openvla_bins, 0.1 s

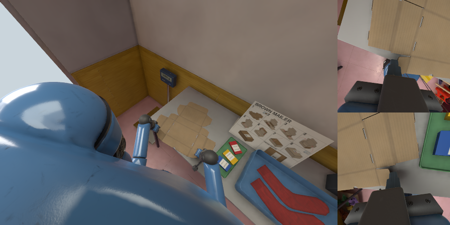R 213 299 780, 2 32 95, 83 53 -20, 0. L -92 143 886, 24 43 87, 86 32 -39, 0. Base. Camera 857, 0 -57 -82

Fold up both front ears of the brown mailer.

122 123 127 130 117 132 0 135 129 123 119 135 127 0 128 128 128
